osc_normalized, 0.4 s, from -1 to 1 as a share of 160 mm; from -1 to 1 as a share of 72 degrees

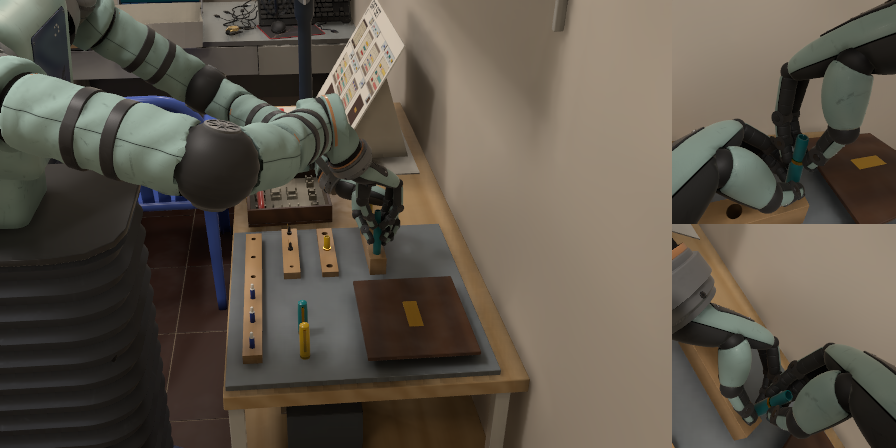R 551 -61 96, -2 0 -100, 96 26 -2, 2, tips 10 32 103, 21 47 106, 5 45 105. L 552 -57 66, -1 -82 -57, -100 1 0, 6, tips 12 -30 104, 20 -48 105, 6 -49 105. Base. Camera 392 -1082 661, 8 87 -48, 100 -9 0

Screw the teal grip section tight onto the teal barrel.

[0.004, 0.003, 0.002, -0.003, -0.005, -0.626, 1.00, 0.010, 0.006, -0.003, 0.001, -0.007, 0.000, 0.000, 0.000, 0.000, 0.001, 0.002, 0.000, 0.000, 0.000, 0.000, 1.00, 0.000, 0.000, 0.000, 0.000, 0.000, 0.000, 0.000, 0.000, 0.000, 0.000, 0.000, 0.000]
